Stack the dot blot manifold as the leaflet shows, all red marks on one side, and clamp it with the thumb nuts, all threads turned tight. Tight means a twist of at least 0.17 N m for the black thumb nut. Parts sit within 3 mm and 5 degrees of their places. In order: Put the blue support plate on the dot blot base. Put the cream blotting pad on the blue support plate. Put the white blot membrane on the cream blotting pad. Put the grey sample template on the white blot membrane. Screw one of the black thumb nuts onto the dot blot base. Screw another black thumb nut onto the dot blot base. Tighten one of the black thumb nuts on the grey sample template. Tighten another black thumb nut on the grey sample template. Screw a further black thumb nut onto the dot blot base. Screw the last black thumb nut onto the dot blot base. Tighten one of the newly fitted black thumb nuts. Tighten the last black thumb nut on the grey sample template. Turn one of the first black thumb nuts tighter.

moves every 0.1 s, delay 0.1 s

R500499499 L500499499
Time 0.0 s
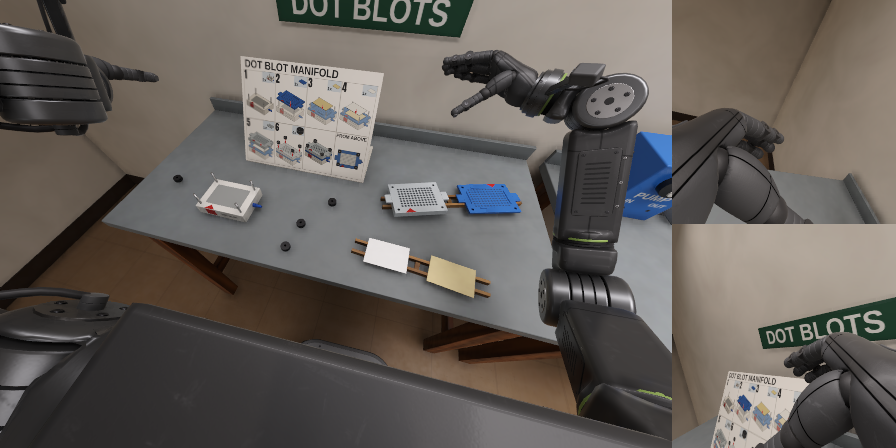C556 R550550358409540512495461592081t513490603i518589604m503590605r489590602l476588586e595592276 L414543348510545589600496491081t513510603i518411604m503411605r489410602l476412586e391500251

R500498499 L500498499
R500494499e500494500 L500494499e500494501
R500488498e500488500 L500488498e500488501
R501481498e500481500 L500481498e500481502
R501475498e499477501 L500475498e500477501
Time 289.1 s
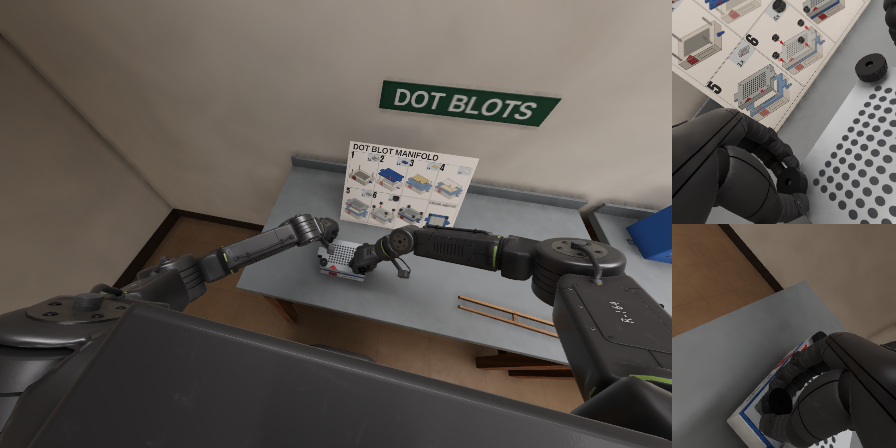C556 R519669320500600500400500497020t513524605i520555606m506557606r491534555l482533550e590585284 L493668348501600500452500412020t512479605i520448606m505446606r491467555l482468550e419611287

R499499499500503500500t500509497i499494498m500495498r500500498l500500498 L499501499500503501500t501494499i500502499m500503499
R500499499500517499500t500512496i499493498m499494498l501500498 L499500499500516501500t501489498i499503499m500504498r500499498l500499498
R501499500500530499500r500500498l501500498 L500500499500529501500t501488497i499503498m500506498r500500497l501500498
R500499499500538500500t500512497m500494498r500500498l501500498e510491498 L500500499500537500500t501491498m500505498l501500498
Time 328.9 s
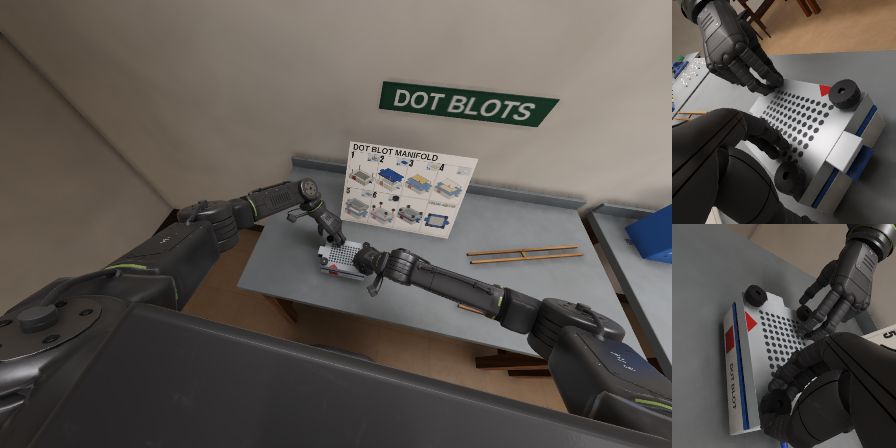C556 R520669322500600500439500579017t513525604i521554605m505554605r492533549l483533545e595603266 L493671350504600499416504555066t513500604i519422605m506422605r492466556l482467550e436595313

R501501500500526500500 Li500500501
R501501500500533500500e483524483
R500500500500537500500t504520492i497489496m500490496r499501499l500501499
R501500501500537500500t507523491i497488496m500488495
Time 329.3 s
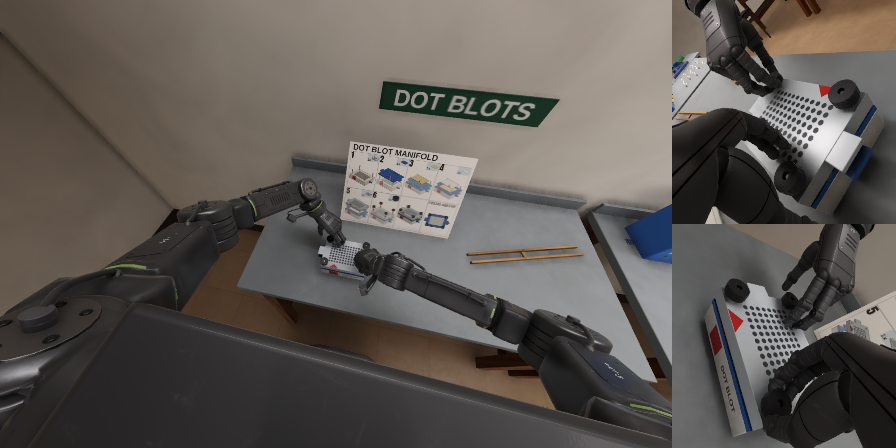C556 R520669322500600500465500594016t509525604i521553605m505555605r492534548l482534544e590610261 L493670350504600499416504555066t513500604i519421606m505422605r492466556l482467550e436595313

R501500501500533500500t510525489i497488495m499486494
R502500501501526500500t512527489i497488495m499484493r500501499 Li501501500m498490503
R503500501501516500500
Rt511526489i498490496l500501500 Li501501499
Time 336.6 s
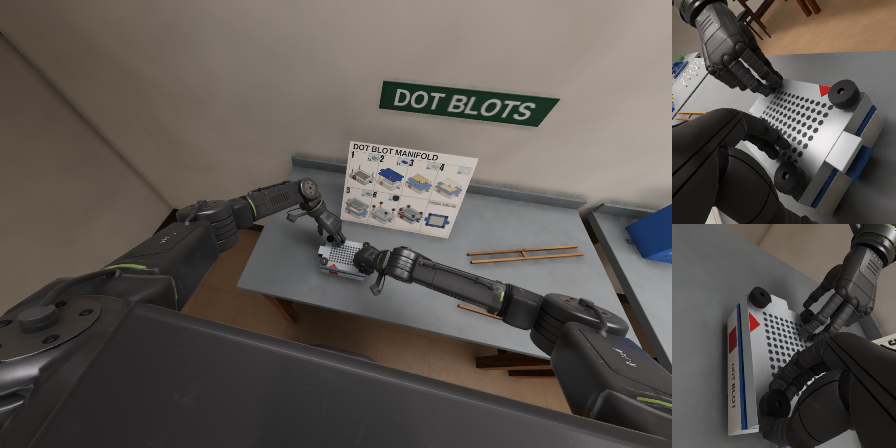C556 R520669322500600500434500575021t512521604i520555606m506554606r492534556l482533550e596601268 L493670350504600499416504555066t513500604i520421605m505422605r492466556l482467550e436595313

Rt501511497i499493497m499495497r500500499l500500499 Lm498489502
Rt502521494i499488496m499491495r500500497l500500498
Rt502519495l501500498
Rt502520493i498488496m500491496l501500498
Rr500500498l501500498 Lm498489503
Rt502520493r500500498
R501500501500505500500i498487496r500500498l500500498
R501500501500513500500 Lm498489503
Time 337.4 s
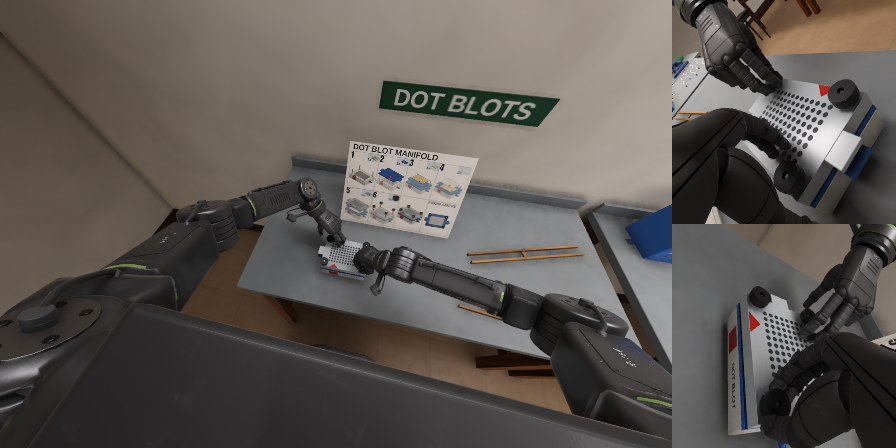C556 R520669322500600500435500576017t512524604i520553605m505552605r492534551l483533546e596601267 L493670350504600499416504555066t513500604i520421605m505422605r492466556l482467550e436595313

R501500500500523500500r500500498l500500498
R501500500500532500500 Lm498489503
R501500501500538500500t505521493r500500498l500501498
R501500501500540500500t507524491i497486495m499489495r500501498
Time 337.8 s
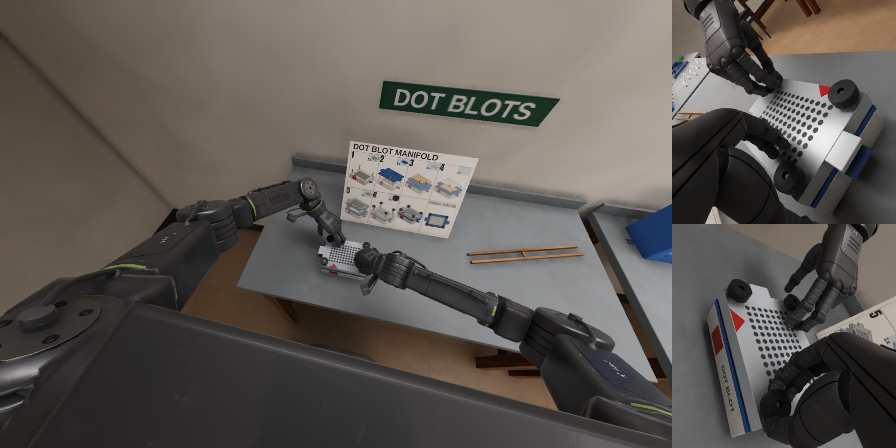C556 R520669322500600500462500593016t508524604i521552605m506553605r492533549l482533544e591609261 L493670350504600499416504555066t513500604i520421605m505422605r492466556l482467550e436595313

R502500501500537500500t510527489i497486494m499487494e474521487
R502500501501532500500t512528488i497486494m499486493l500501499
R503500501501523499500t515528488m499485493r500501499
hold
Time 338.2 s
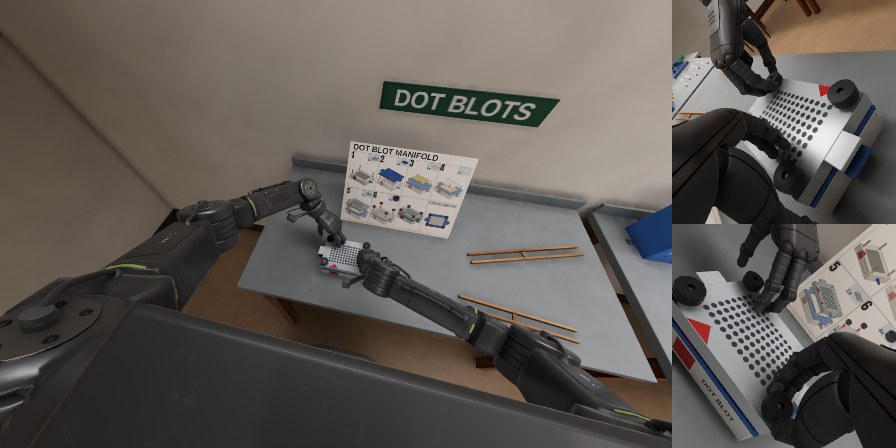C556 R520669322499600500500500600013t503526603i521549604m507553605r492534548l482534543e583615257 L494671350504600499416504555066t513500604i520421605m505421605r492466556l482467550e437595313

R503500500t519527488m497484493l500501500
Lm499490503
Rt521528488m497484492r499501500
hold
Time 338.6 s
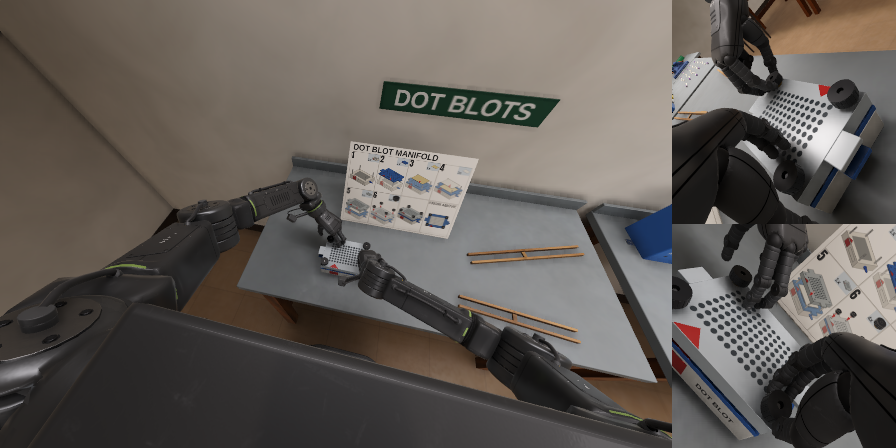C556 R520669322500600501504499600012t504526603i522550605m504552605r492535547l482535543e582616257 L494671350504600499416504555066t513500604i520421605m505422605r492466556l482467550e437595313

R501500501499497500500t511514496i497492497m501493497
R501500501499491500500t499500500i499499500m501501501r501499500
R501500501499486500500t499499500i499500500m500502501
R502500500500483501500t499499500i500501500m500502500
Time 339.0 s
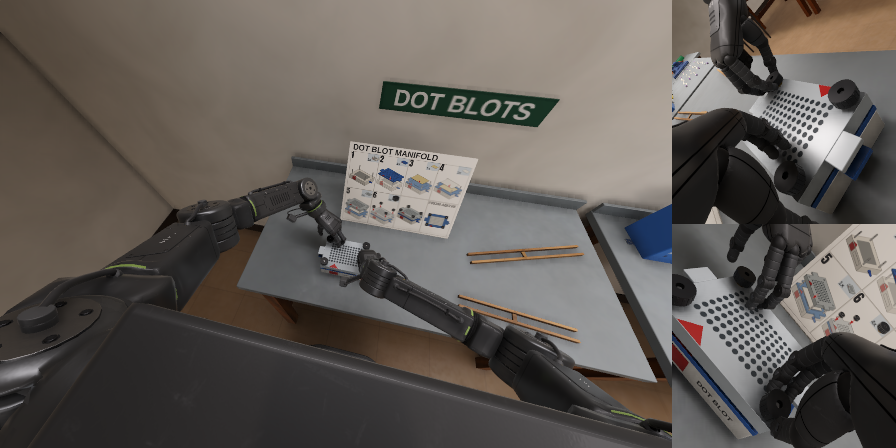C556 R520669322500600500496500600015t503525603i522552605m505553605r492535547l482535543e584615257 L493671350504600499416504555066t513500604i520422605m505422605r492466556l482467550e436595313

R502500500500477501500t500498499i500501499m500503499
R502500500500468501500t500498499i500502499m500503499e525479513
R502500501499460500500t503494501i500507500m500507500r499500503l500498502
R501500501499456500500t506495502i499508501m501505501r500499503l500499503
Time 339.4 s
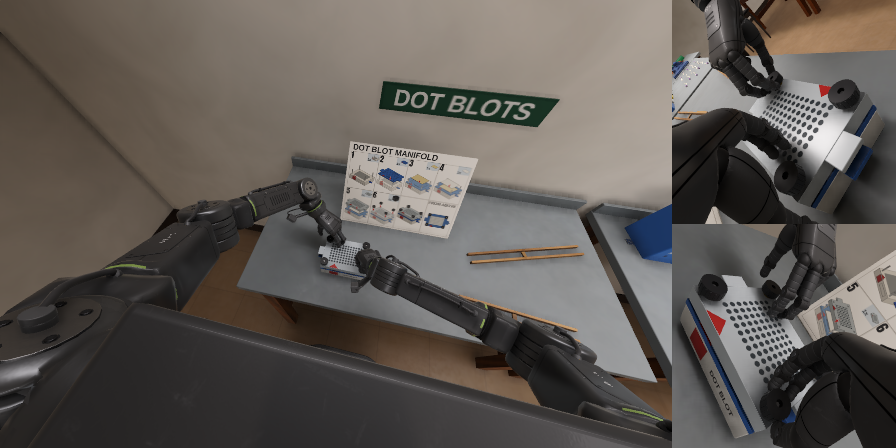C556 R520669322500600500463500593022t504522602i522555605m504557605r492535548l482535543e591609261 L493670350504600499416504555066t513500604i520422605m505422605r492466556l482467550e436595313

R501500501499463501500t507496502i498505501r500499506l500498504
R501500501500477501500t506499501
Rl500500501
Rr499500502l501500503
